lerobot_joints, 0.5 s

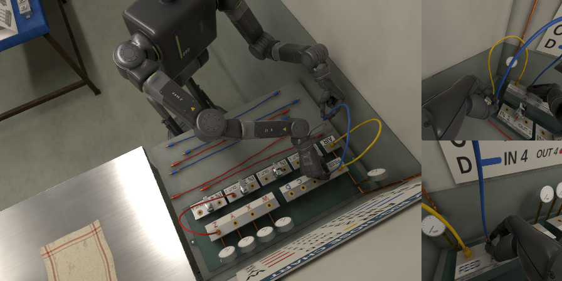R joints 73 1 -91 47 19 -62 143, 724 -27 135, 62 33 -72, 52 -85 6, 0, tips 16 37 124, 16 58 126, 7 45 63, -10 43 56, -22 41 51. L joints 32 13 -11 99 23 -72 56, 597 141 194, 28 -64 -72, -91 -41 1, 1, tips 15 -37 125, 15 -60 126, 7 -45 63, -10 -43 56, -22 -42 51. Torso joints 391. Base. Camera 595 -443 1076, -29 24 -93, 76 65 -7
{"right_j1.pos": 73.4, "right_j2.pos": 1.4, "right_j3.pos": -90.9, "right_j4.pos": 47.3, "right_j5.pos": 19.0, "right_j6.pos": -62.3, "right_j7.pos": 142.6, "right_grip.pos": 0, "right_thumb_x.pos": 15.6, "right_thumb_y.pos": 36.5, "right_thumb_z.pos": 123.5, "right_index_x.pos": 16.0, "right_index_y.pos": 58.4, "right_index_z.pos": 125.5, "right_middle_x.pos": 6.7, "right_middle_y.pos": 45.4, "right_middle_z.pos": 62.6, "right_ring_x.pos": -9.8, "right_ring_y.pos": 42.8, "right_ring_z.pos": 56.1, "right_little_x.pos": -22.3, "right_little_y.pos": 41.4, "right_little_z.pos": 51.1, "left_j1.pos": 31.5, "left_j2.pos": 12.7, "left_j3.pos": -10.6, "left_j4.pos": 98.8, "left_j5.pos": 23.4, "left_j6.pos": -72.1, "left_j7.pos": 55.6, "left_grip.pos": 1, "left_thumb_x.pos": 15.0, "left_thumb_y.pos": -36.6, "left_thumb_z.pos": 124.6, "left_index_x.pos": 15.5, "left_index_y.pos": -59.8, "left_index_z.pos": 125.7, "left_middle_x.pos": 6.6, "left_middle_y.pos": -45.3, "left_middle_z.pos": 62.7, "left_ring_x.pos": -9.9, "left_ring_y.pos": -43.0, "left_ring_z.pos": 55.9, "left_little_x.pos": -22.1, "left_little_y.pos": -42.3, "left_little_z.pos": 50.6, "t1.pos": 390.6, "forward.pos": 0.0, "left.pos": 0.0, "turn_left.pos": 0.0}

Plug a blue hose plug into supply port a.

{"right_j1.pos": 72.5, "right_j2.pos": 1.3, "right_j3.pos": -90.2, "right_j4.pos": 46.2, "right_j5.pos": 19.7, "right_j6.pos": -60.8, "right_j7.pos": 142.4, "right_grip.pos": 0, "right_thumb_x.pos": 20.8, "right_thumb_y.pos": 72.5, "right_thumb_z.pos": 103.6, "right_index_x.pos": 24.2, "right_index_y.pos": 20.4, "right_index_z.pos": 102.5, "right_middle_x.pos": 6.7, "right_middle_y.pos": 45.4, "right_middle_z.pos": 62.7, "right_ring_x.pos": -10.1, "right_ring_y.pos": 43.4, "right_ring_z.pos": 55.6, "right_little_x.pos": -21.5, "right_little_y.pos": 41.9, "right_little_z.pos": 50.7, "left_j1.pos": 31.6, "left_j2.pos": 12.7, "left_j3.pos": -10.6, "left_j4.pos": 98.7, "left_j5.pos": 23.5, "left_j6.pos": -72.1, "left_j7.pos": 55.6, "left_grip.pos": 0, "left_thumb_x.pos": 17.5, "left_thumb_y.pos": -54.8, "left_thumb_z.pos": 118.3, "left_index_x.pos": 18.5, "left_index_y.pos": -41.4, "left_index_z.pos": 118.7, "left_middle_x.pos": 6.5, "left_middle_y.pos": -44.6, "left_middle_z.pos": 63.3, "left_ring_x.pos": -10.0, "left_ring_y.pos": -43.2, "left_ring_z.pos": 55.8, "left_little_x.pos": -21.6, "left_little_y.pos": -41.8, "left_little_z.pos": 50.9, "t1.pos": 390.5, "forward.pos": 0.0, "left.pos": 0.0, "turn_left.pos": 0.0}
